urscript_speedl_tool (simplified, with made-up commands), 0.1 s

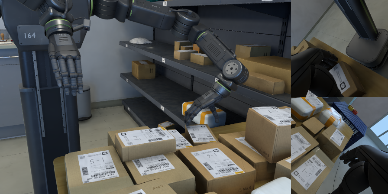R -169 162 605, 0 100 0, 45 0 -90, 81, tips 13 -10 103, 18 89 104, 3 90 105, -11 90 102, -24 88 86. L 197 361 862, 0 100 1, 100 0 6, 81, tips 12 15 101, 17 -94 102, 3 -93 103, -11 -94 99, -24 -92 83. Camera 422, 0 30 95, 100 -1 0

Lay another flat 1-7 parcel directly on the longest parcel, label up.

right: speedl(in_tool([0.000, 0.000, 0.000, 0.00, 0.00, 0.00]), a=5)
right: rq_move(0)
right: set_thumb([0.000, 0.000, 0.000])
right: set_index([0.000, 0.000, 0.000])
right: set_middle([0.000, 0.000, 0.000])
right: set_ring([0.000, 0.000, 0.000])
right: set_little([0.000, 0.000, 0.000])
left: speedl(in_tool([-0.111, -0.037, -0.015, 0.00, 0.00, 0.00]), a=5)
left: rq_move(0)
left: set_thumb([0.000, 0.000, 0.000])
left: set_index([-0.005, 0.010, -0.001])
left: set_middle([0.000, 0.000, 0.000])
left: set_ring([0.000, 0.000, 0.000])
left: set_little([0.000, 0.000, 0.000])
